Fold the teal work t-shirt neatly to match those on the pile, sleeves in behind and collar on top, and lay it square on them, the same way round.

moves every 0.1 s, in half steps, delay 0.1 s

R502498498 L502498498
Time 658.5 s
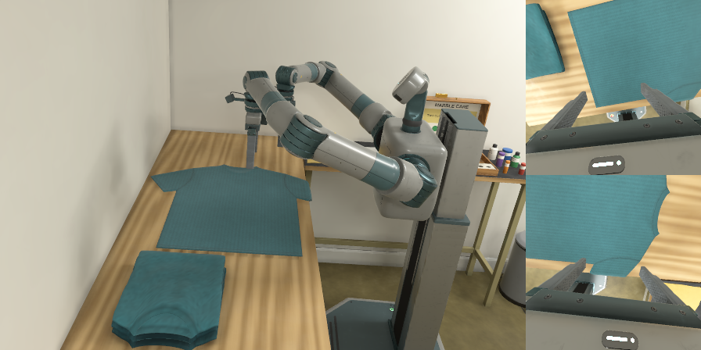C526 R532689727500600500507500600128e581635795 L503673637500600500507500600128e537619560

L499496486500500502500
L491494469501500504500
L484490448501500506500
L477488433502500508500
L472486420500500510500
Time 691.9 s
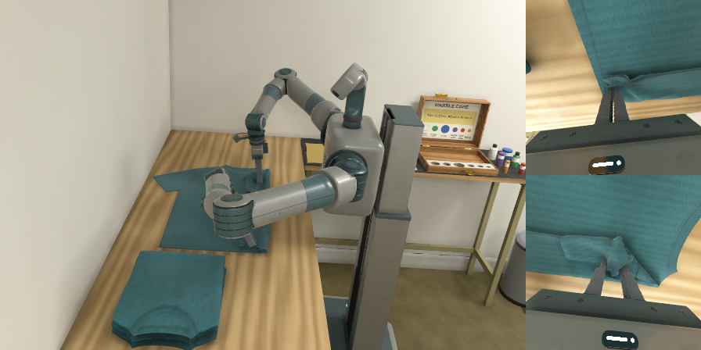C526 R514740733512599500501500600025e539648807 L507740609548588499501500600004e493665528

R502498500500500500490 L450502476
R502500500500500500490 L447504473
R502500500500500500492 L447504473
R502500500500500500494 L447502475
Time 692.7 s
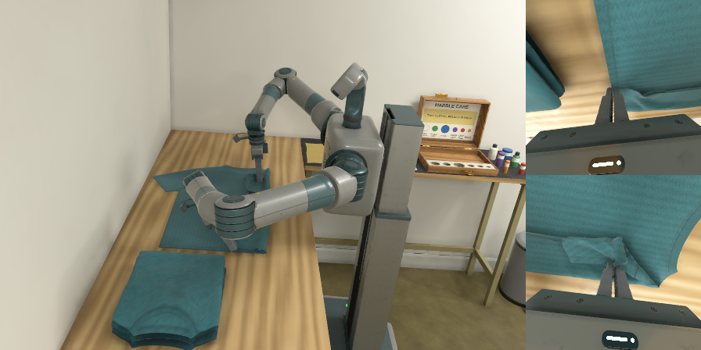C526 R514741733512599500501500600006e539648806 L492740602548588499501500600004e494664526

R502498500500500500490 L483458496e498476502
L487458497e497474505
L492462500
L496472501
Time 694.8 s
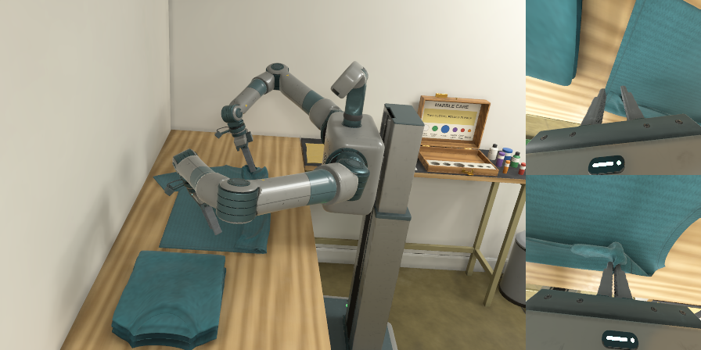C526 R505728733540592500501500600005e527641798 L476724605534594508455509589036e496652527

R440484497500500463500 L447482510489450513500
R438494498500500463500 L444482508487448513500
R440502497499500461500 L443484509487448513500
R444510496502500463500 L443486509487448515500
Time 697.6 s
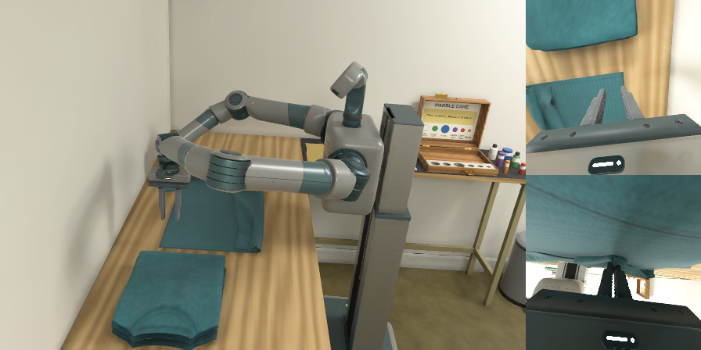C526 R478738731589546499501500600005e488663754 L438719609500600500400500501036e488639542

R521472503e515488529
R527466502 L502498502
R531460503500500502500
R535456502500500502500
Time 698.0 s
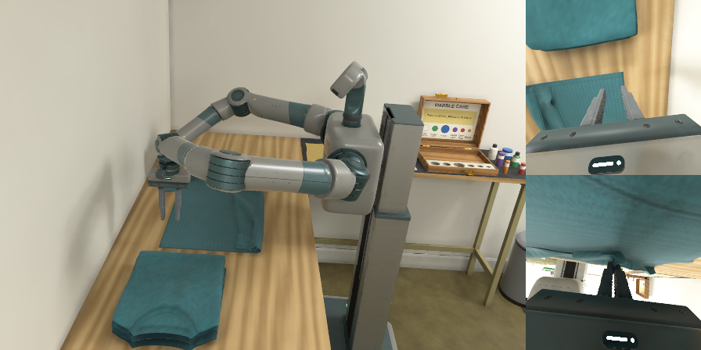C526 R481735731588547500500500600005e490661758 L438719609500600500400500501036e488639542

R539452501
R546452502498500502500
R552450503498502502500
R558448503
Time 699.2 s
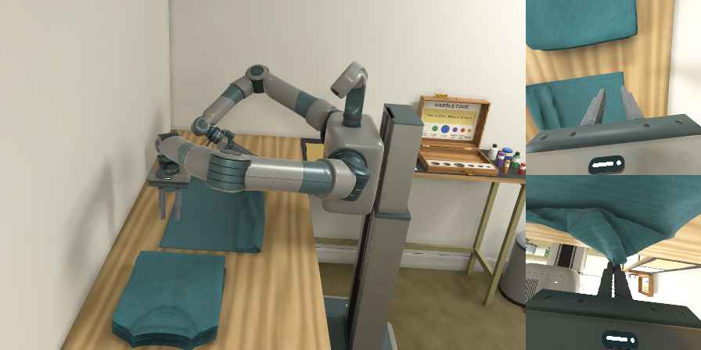C526 R510715733587550500500500600005e507641780 L438719609500600500400500501036e488639542

R590492500e549510555
R588498501498502502500e546520551
R584504502e543522548
R580506500498500502500
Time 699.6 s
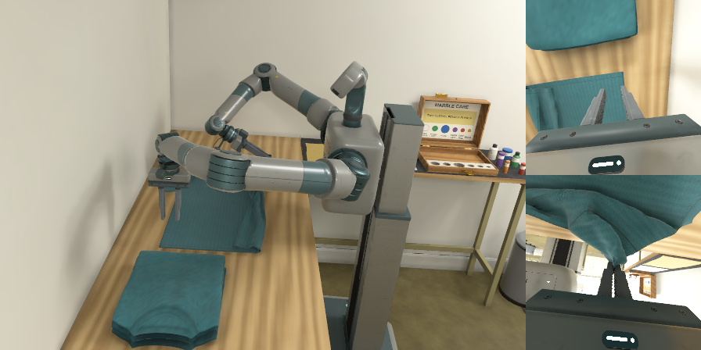C526 R524714733586551500501500600005e515640788 L438719609500600500400500501036e488639542

R574508500500500502500
R567508499500500502500
R559508499500500502500e529518528
R553508500e527530529
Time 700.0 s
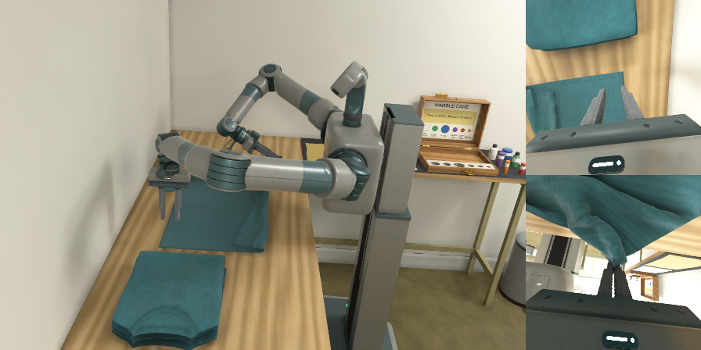C526 R535715733585552500501500600005e522642794 L438719609500600500400500501036e488639542

R537506500500500502500e519526520
Re511520514
hold
hold
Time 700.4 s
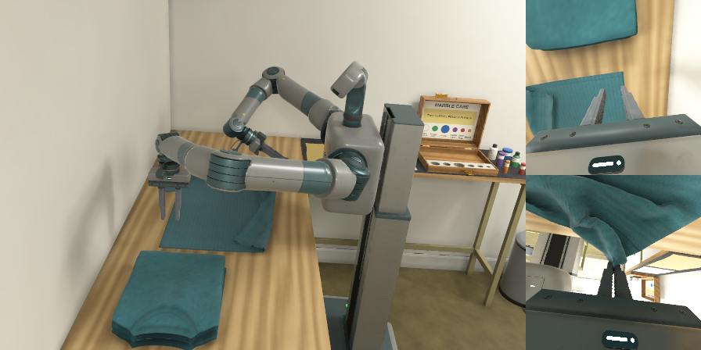C526 R540716733585553500501500600005e525646798 L438719610500600500400500501036e488639542

hold
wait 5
R512494497
R522488497498500502500
R532484497499500504500
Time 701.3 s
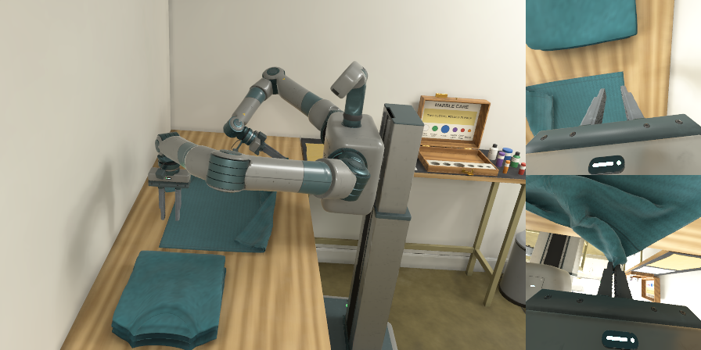C526 R541716733585553500501500600005e526646799 L438719609500600500400500501036e488639542

R540482497
R545486498499500504500
R547492498499500506500e526492515
R544500496
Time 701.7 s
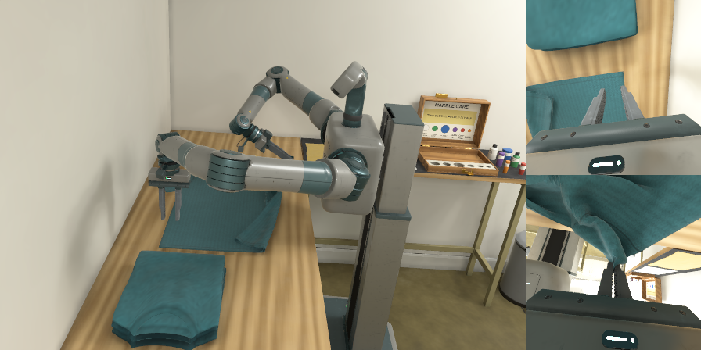C526 R547714733583555499501500600005e530646801 L438719609500600500400500501036e488639542

R542506497499500506500
R538510496
R532512497501502504500e515518513
R522508497e508518508
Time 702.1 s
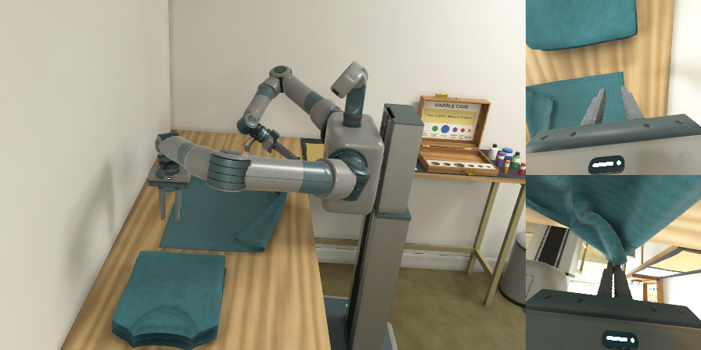C526 R553715732582558499501501600005e533645803 L438719609500600500400500501036e488639542

R512504497500500502500
R506500499
hold
hold
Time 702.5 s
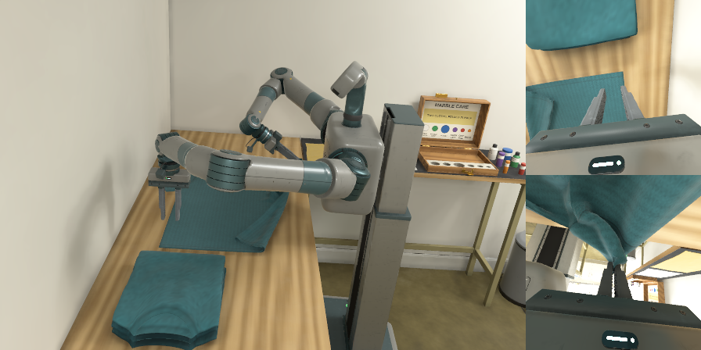C526 R555716732581558499501500600005e535647804 L438719609500600500400500501036e488639542

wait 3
R496504501
R491508504
R484514510
R480516511
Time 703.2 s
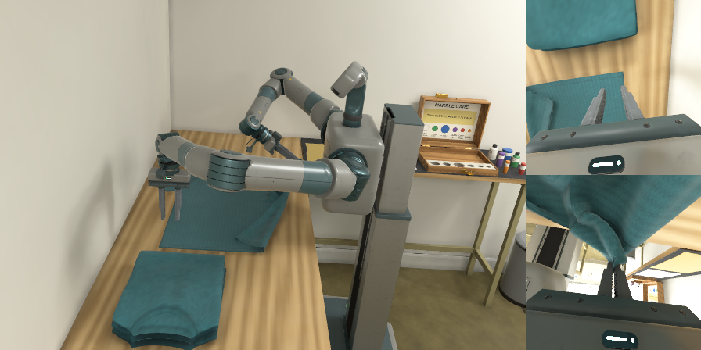C526 R554717732581558499501500600005e535648804 L438719609500600500400500501036e488639542

R476516513500500502500
R472516512
R464514512
R457512510
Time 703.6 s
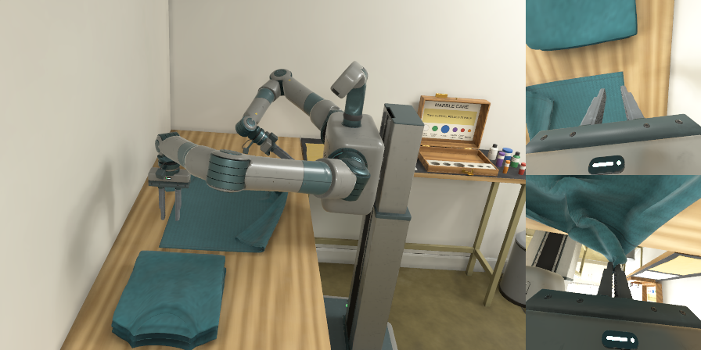C526 R550719735581559499501501600005e534649805 L438719609500600500400500501036e488639542

R446506508e474492483
R440500507
R431496503
R423492503
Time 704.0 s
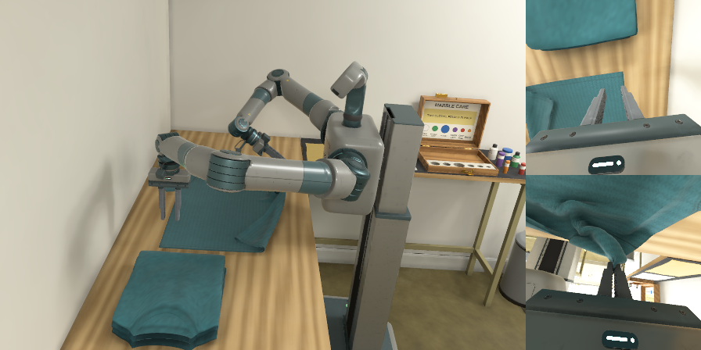C526 R541721736581559499501501600005e531649803 L438719609500600500400500501036e488639542

R418494500
R416498498e449494462
R420508498e449498462
R421516497e448502460
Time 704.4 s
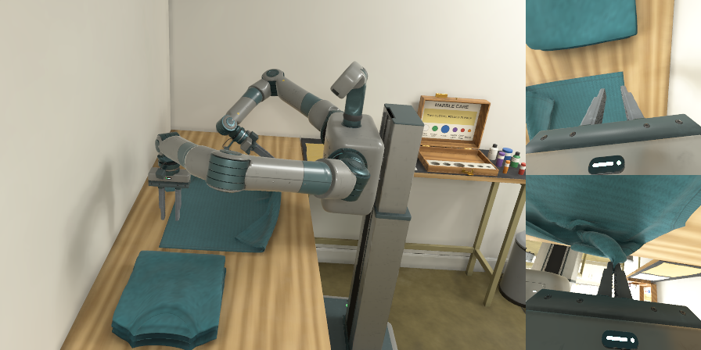C526 R528720736581559499501500600005e525648799 L438719609500600500400500501036e488639542

R428524498e450510462
R434530498
R442534497
R448538495
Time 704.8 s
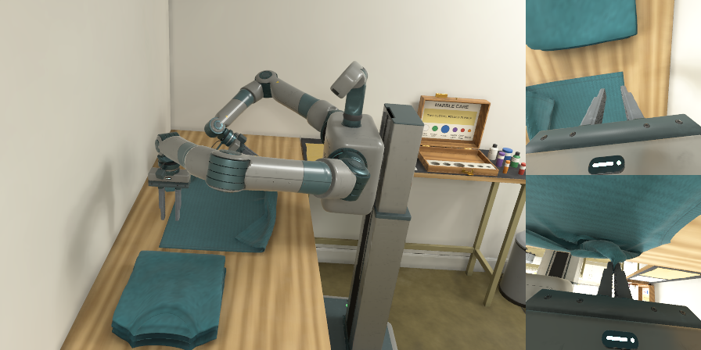C526 R517724736581559499501500600005e518649793 L438719609500600500400500501036e488639542

R454540496
R460540495
R468540495
R472538496e472520474
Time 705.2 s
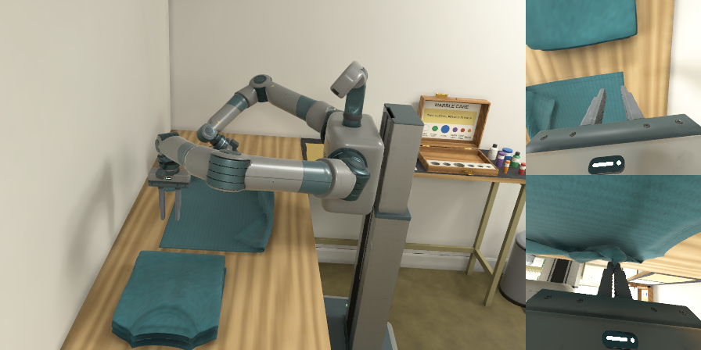C526 R509730735581559499501500600005e512653789 L438719609500600500400500501036e488639542

R477534497
R481530496
R487520497
hold
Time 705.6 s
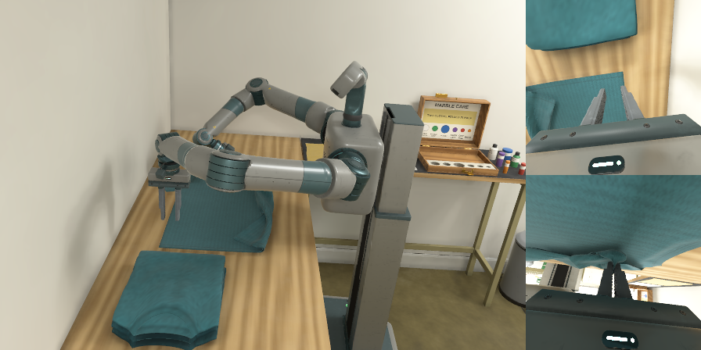C526 R505736735581559499501500600005e509656785 L438719609500600500400500501036e488639542

hold
hold
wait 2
R500500500500500500510 L521498503500504500500
R500500500502500500525 L541498507500506500500
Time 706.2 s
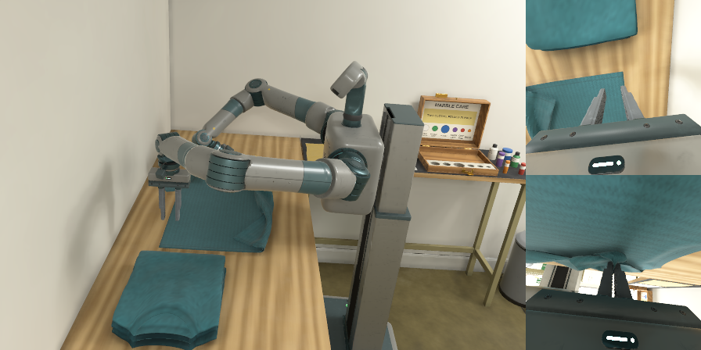C526 R505737735581559499501500600005e508657785 L438719609500600500400500501036e488639542

L560498511500510500500
R500498498500500500514 L571496515500512500500
R496498499500500502500 L580498517500514500500
R492498500499500504506 L586500518500516500500
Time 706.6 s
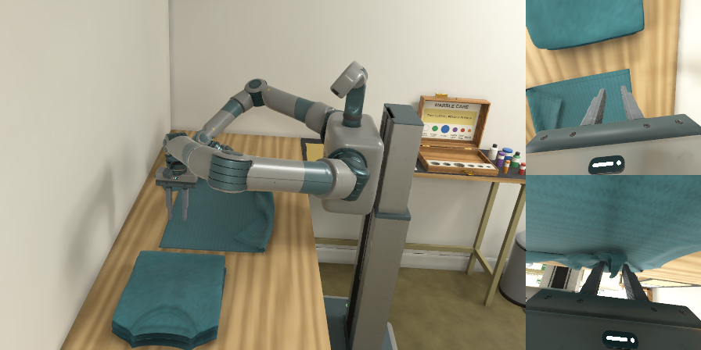C526 R505737735581559500501500600045e507657784 L445719611500600499400500505036e490638539

R485496499501500506500 L593502520500516500500e511492485
R481494498500500508500 L595504520502518500500e510492490
R475492497500500508500 L599508519502518498500
R471490498500500510500 L599510519502520498500
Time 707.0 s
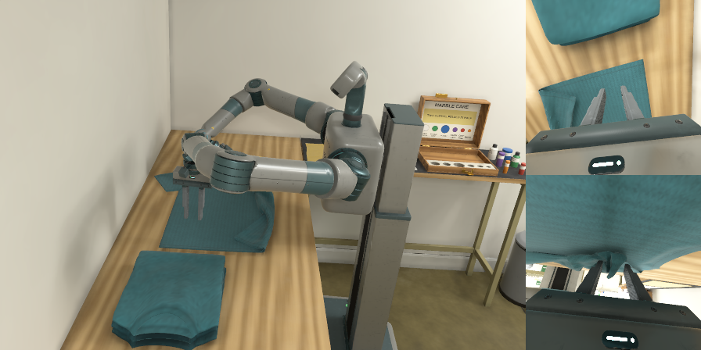C526 R502737735579561499501500600051e507656784 L458719614499600500401499514036e492637537

R465486498501500514500 L597514519500520498500
R463482498500500518500 L593516520500522498500
R460474497501500524500 L588520517500522498500
R460466497500500529500e512458506 L584522516500522500500e494504508
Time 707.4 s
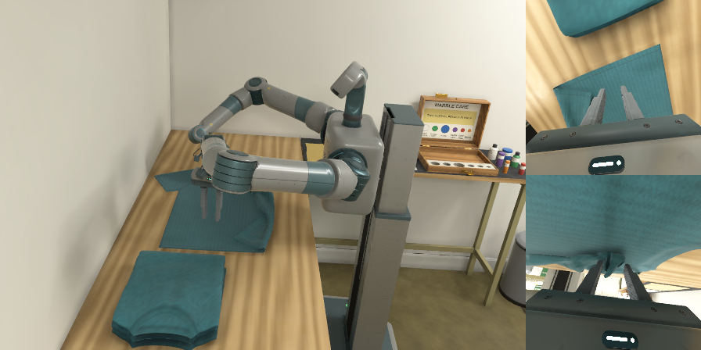C526 R497735735575566499501500600051e507654783 L473722617499600500403499524036e492637536

R462458494500500535500e519450510 L579524515500520500500e492502508
R464456496500500537500 L575526514502520500500
R474456495501500539500 L566526512502518498500
R481460496500500537500 L558528510500518498500
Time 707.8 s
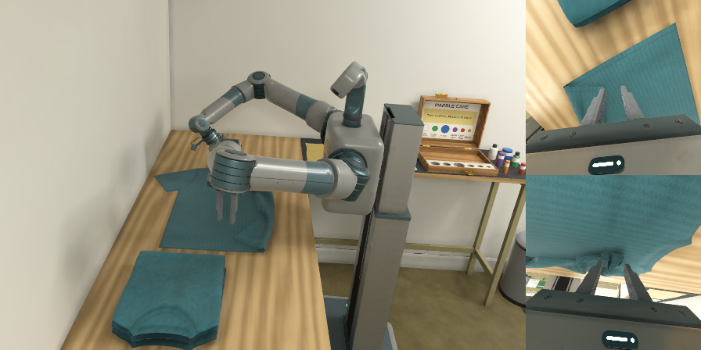C526 R491730734563577500501500600051e510647785 L485725620499600500406499535036e491637538

R488466494500500535500 L549526509500516498500
R493470495499500531500 L543526509500514500500
R497476497500500529500 L536524506500512500500
R499480496499500523500 L532522505500510500500
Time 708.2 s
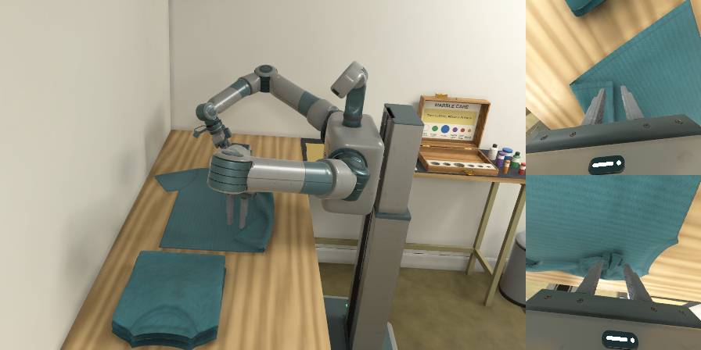C526 R488724733547588500501500600051e516642790 L493730621500600500410500543036e489639540

R501484496500500516500 L523514501500508500500
hold
hold
L502500500
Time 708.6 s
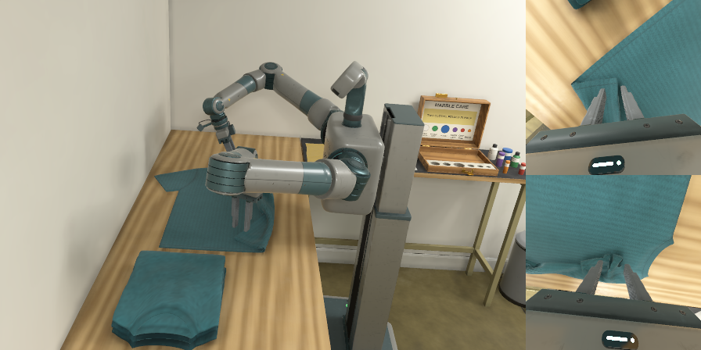C526 R488722733538593499501500600051e520639793 L497733622499600500412500548036e488641541

hold
hold
R512502499501502504475 L502502500
R522504499502502508500e517494513 L502506500
R533508499501500514500e530494522 L502510500
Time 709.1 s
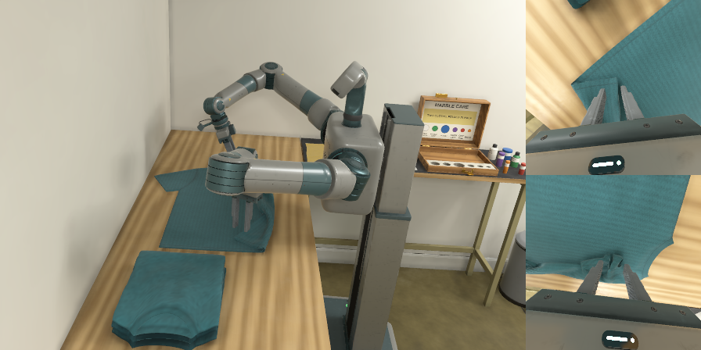C526 R488722733537593499501500600034e521639793 L497733622500600500412500548036e488641541

R541510499500500518500 L502514500
R545512500500500520500 L500516500
R547516500501500522500 L500518500
R547520498501500522500 L500520500
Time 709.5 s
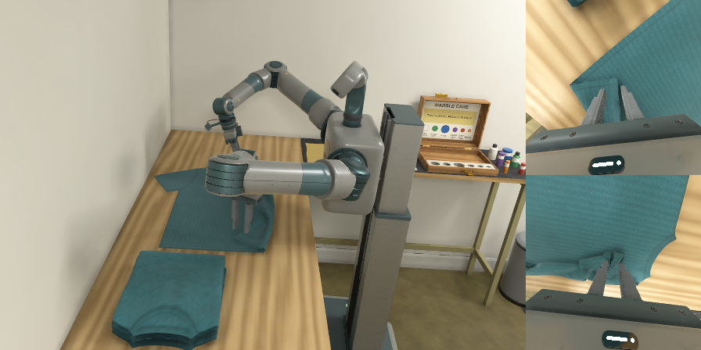C526 R493723733529596500501500600026e526639797 L497735622500600500412500548036e487643542

R545526498500500520500 L500520500e495514503
R538530498500500518500 L500522500e495512503
R531534499499500515500 L500520500
R524534499499500513500 L500520500
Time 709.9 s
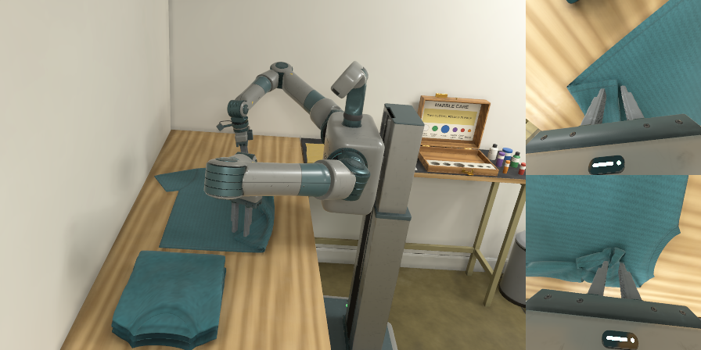C526 R500727733518598501501499600026e533641802 L497738622500600500412500548036e486645542

R520534500498500511500 L500518500
R516530498500500510500 L500514500502500498500
R514526499500500508500 L502512500
Re500506500
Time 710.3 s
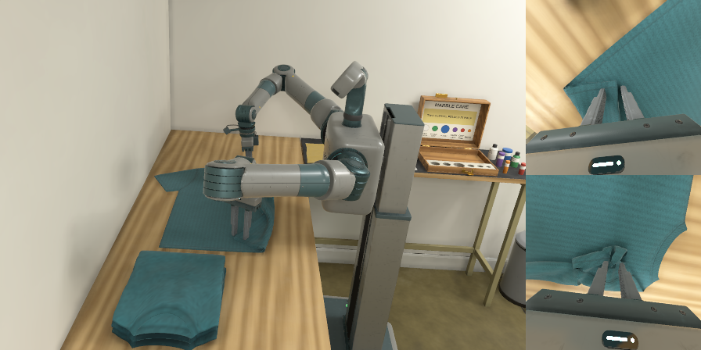C526 R503733733511599500501500600026e536644805 L497741622500600500412500548036e486647543

L502504498500500500500
hold
hold
hold
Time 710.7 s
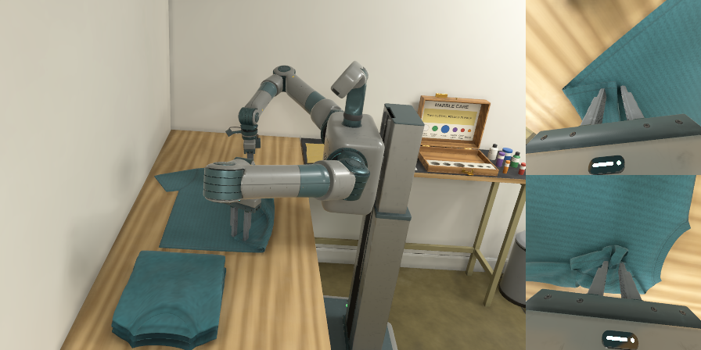C526 R504735733509600500501500600026e537645805 L497742622501600500412500548036e486648542

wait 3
L502500498
hold
hold
R500508500
R498516502 L503500497500498502494
R497522505
R497520505 L503500497500498502494
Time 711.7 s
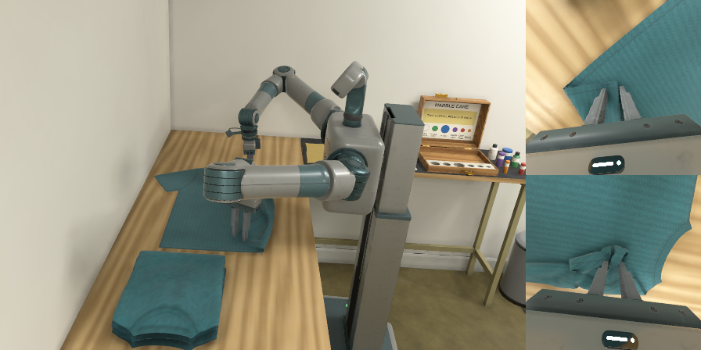C526 R504737733509600500501500600026e536645805 L497743622500600500412500548030e486648542

R499516504
R500510502 L502498500
R502506500
hold
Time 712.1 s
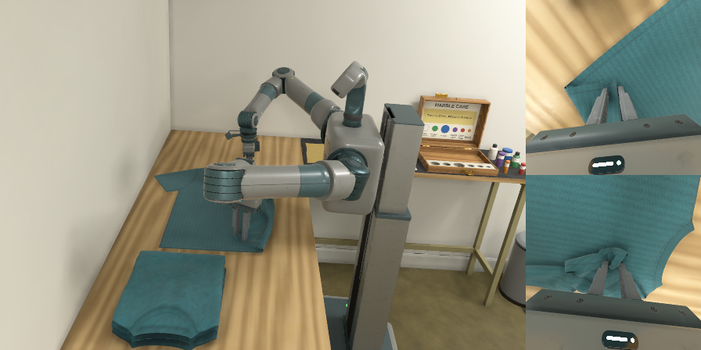C526 R504739734509600500501500600026e536647805 L497743622500600500412500547024e486648542

hold
L502500498500500500494
hold
hold
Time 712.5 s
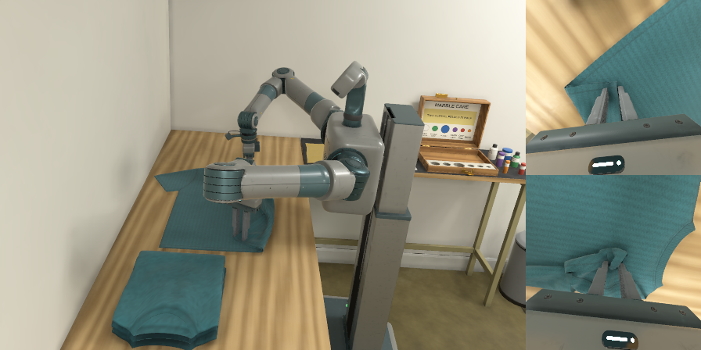C526 R504740734509600500501500600026e536647805 L497743622500600500412500547018e486648542

hold
R500498500500500500492 L500498500500500500495
hold
hold
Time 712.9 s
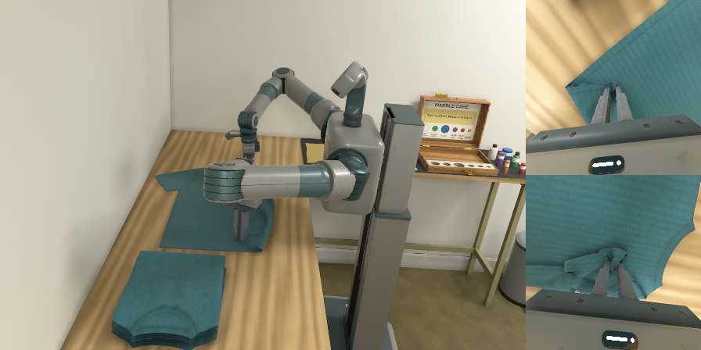C526 R503740734509600500501500600018e536647805 L497743622500600500412500547013e486648542

hold
R502498498500500502491 L502500500500500500494
R502498498500500502491 L502500500500500500494
R502498498500500500495
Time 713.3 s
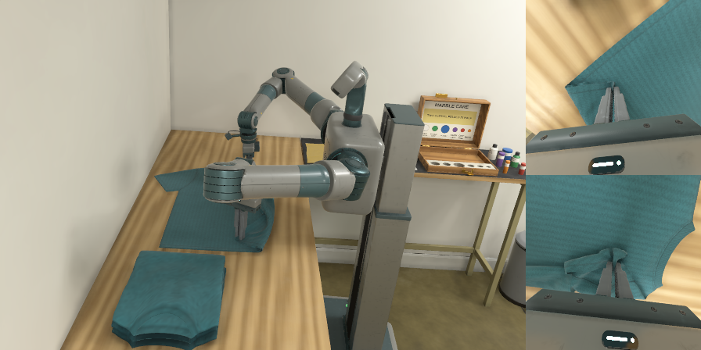C526 R503740734509600500501500600008e536648805 L497742622500600500412500547006e486648542

R502498500500500500500
hold
hold
hold
hold
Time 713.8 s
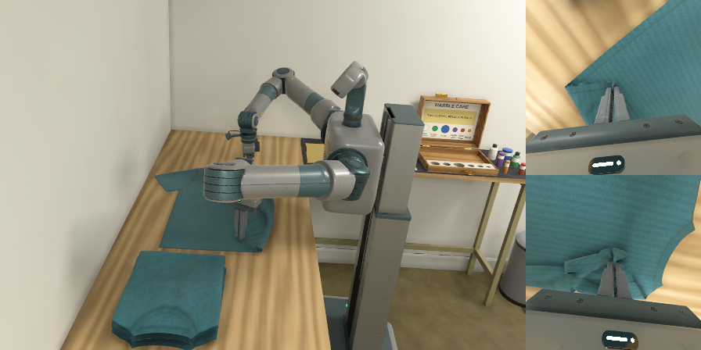C526 R503740734509600500501500600004e536648805 L497743622500600500412500547006e486648542

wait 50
R502492498501498496500 L505494497500498498500
R502482498500498492500 L509490494501496496500
R502472498499498488500 L510484492501490494500
R502466498501500485500e485478487 L512480491500488492500
R503460495500500482500e480474482 L514476491500484490495
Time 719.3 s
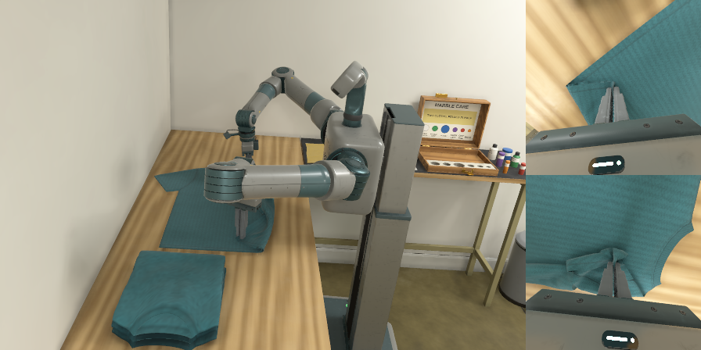C526 R503737734513599500501500600004e536647805 L498741621502600500410502545004e486648541

R503456495501500479500 L518474490499482488500
R503452495499500478500 L519474485499480486500
R503450495501500475500 L521474485497480486500
R503448495500500473500 L523474483496480484500
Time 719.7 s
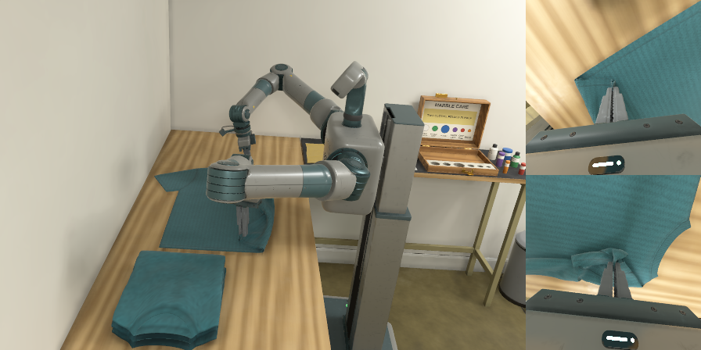C526 R504731734524597500501500600004e533643802 L500737620509600500407508536003e488646539

R503444495500500471500 L525474482496478484500
R503442495499500469500 L526474480496478482500
R503442493499500469500e464478469 L528476477496478482500e518490478
R505444493501500469500 L527478475496480480500
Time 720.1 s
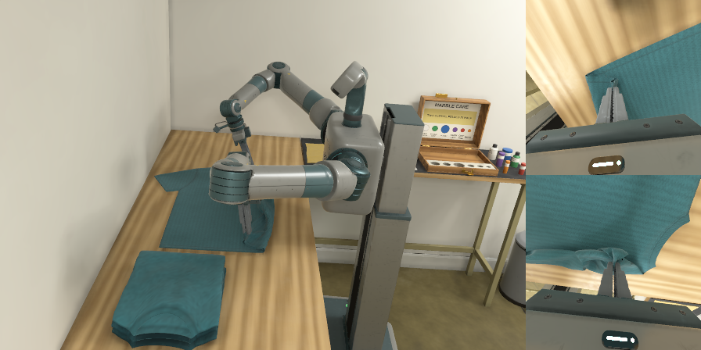C526 R504722733538592499501500600004e529640799 L504734617517599500405517525003e490645536

R503444493501498469500 L529482475496482480500
R503446495501500469500 L529484475496482480500
R503448495500500471500 L529486475496484482500
R505454497500500473500 L528486477495486485500
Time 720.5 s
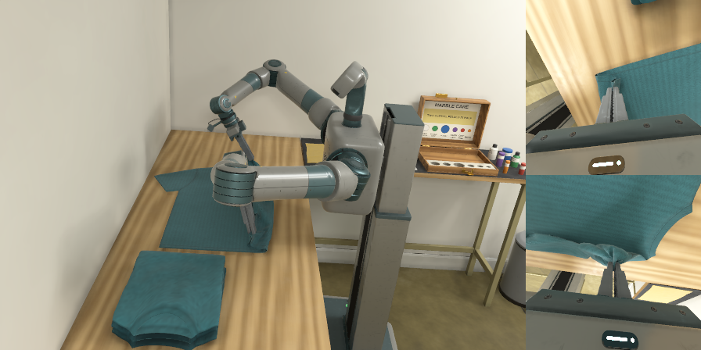C526 R504714732553585500501500600004e524637795 L508731613527596500405527515003e493644532

R505456497499500476500 L526488478495488485500
R503462497499500478500e474492475 L524490480495488487500
R503466495500500482500 L519492483495490489500
R501476496501498487500 L514494489
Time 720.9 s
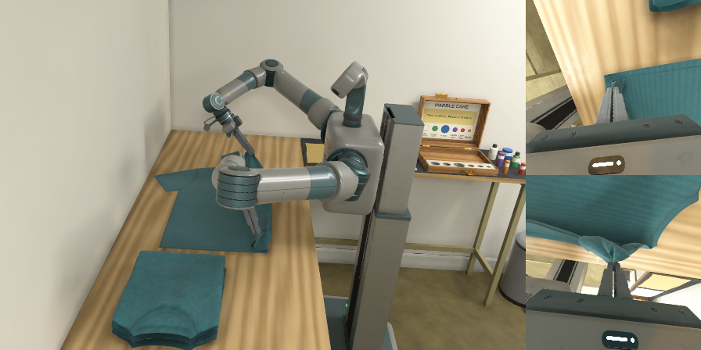C526 R504708732563577499501500600004e520636792 L511729610535594500406534507003e495644529

L509496494499496496500
R502494500
R502498502500500498500
hold
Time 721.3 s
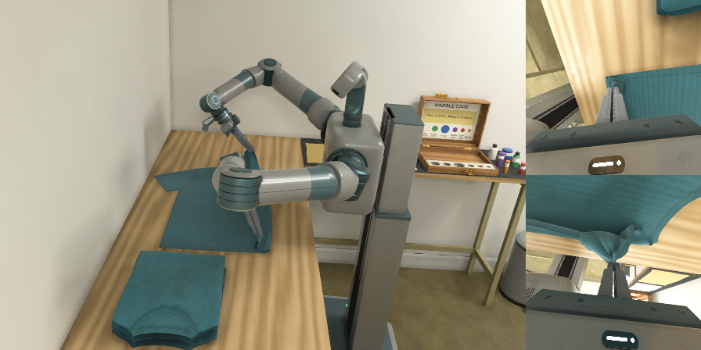C526 R504705731567575500500500600004e518635789 L513729609537593500407537505003e496644527

hold
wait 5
R508506500 L500500498499500496500
R515514501502502498500 L500502498498500492500
R521524501501502496500 L498506498500498490500
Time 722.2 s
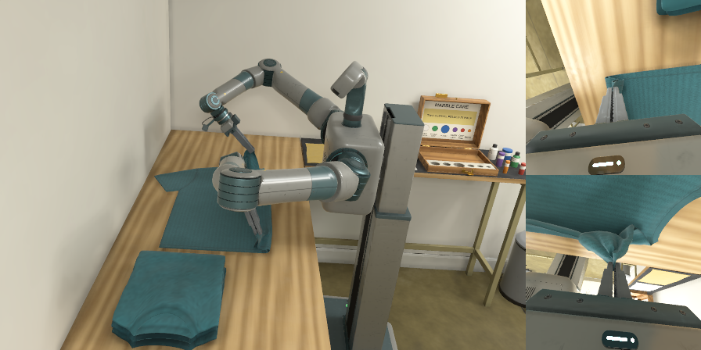C526 R504706731567574500500500600004e518635789 L513729609537593500407537505003e496645527

R523528503501502494500 L498508498499498488500
R525534503500500492500 L496510499499498486500
R525538503500500492500 L495510497499500486500
R523542503500500490500e487526497 L493512497498500484500
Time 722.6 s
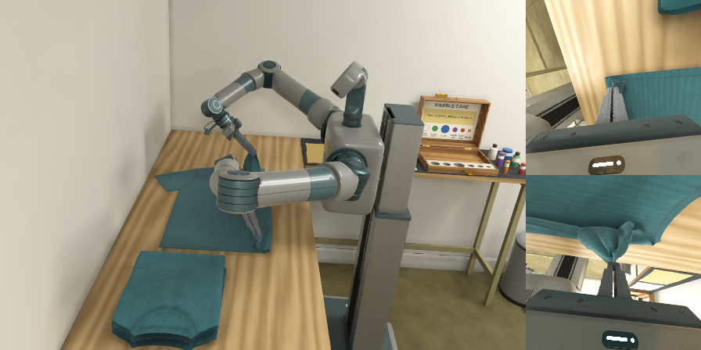C526 R507710732569572499501500600004e519638791 L512730609543590500410543504003e495647528

R519544502500500490500 L493514497498498484500
R513546503500500490500 L491514498498498484500
R505548503500500490500 L491516498500498482500
R495548503500500490500 L491516498500498482500e487522513
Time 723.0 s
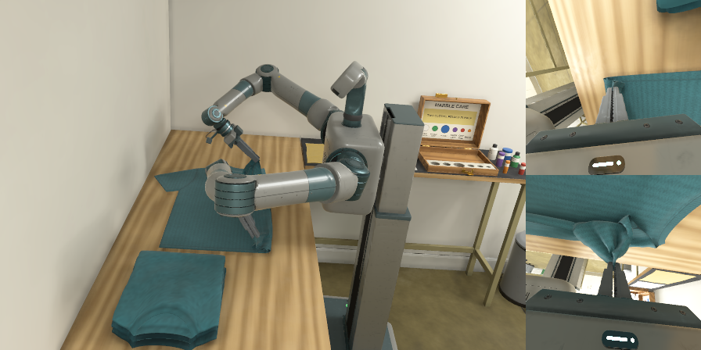C526 R510717732573568499501500600004e517642790 L510732608551586499414551503003e494650529

R486548503500500490500 L490518500500498482500
R480546500500500492500 L490518500498498484500
R476544501500500492500 L490518500498500484500
R473540500500500492500 L491516498499500486500
